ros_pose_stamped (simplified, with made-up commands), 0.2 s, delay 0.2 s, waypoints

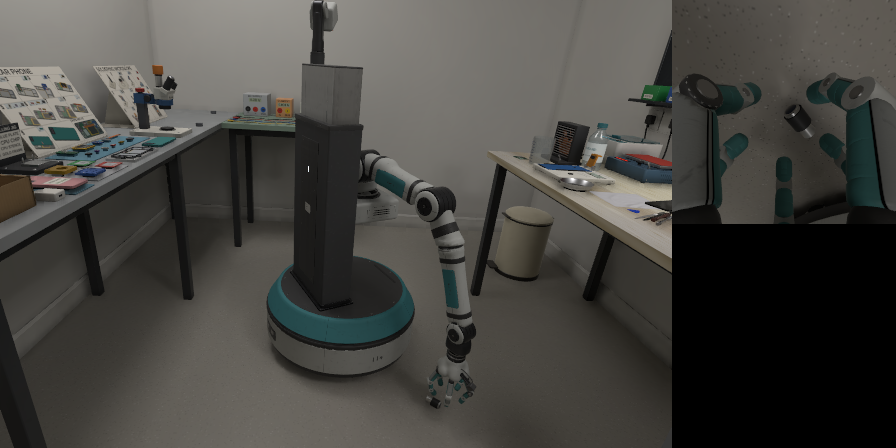R 147 -520 88, 0 0 -100, -44 90 0, 75, tips 0 -46 146, 44 -14 147, 27 37 147, -27 37 147, -44 -14 147. Base. Camera -692 -1245 1097, 43 82 -38, 89 -44 5
pose: {position: {x: 0.1474, y: -0.5198, z: 0.0876}, orientation: {x: 0.224, y: -0.974, z: -0.002, w: 0.001}}
gripper: {position: 0.0753}
thumb: {thumb_x: 0.0000, thumb_y: -0.0457, thumb_z: 0.1463}
index: {index_x: 0.0435, index_y: -0.0144, index_z: 0.1468}
middle: {middle_x: 0.0266, middle_y: 0.0368, middle_z: 0.1466}
ring: {ring_x: -0.0268, ring_y: 0.0371, ring_z: 0.1467}
little: {little_x: -0.0436, little_y: -0.0141, little_z: 0.1469}
base: {forward: 0.0000, left: 0.0000, turn_left: 0.000}

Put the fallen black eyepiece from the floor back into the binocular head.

pose: {position: {x: 0.1474, y: -0.5198, z: 0.0726}, orientation: {x: 0.224, y: -0.974, z: -0.002, w: 0.001}}
gripper: {position: 0.0761}
index: {index_x: 0.0439, index_y: -0.0146, index_z: 0.1469}
middle: {middle_x: 0.0268, middle_y: 0.0371, middle_z: 0.1467}
ring: {ring_x: -0.0269, ring_y: 0.0378, ring_z: 0.1470}
little: {little_x: -0.0435, little_y: -0.0144, little_z: 0.1469}
base: {forward: -0.0003, left: -0.0001, turn_left: -0.001}
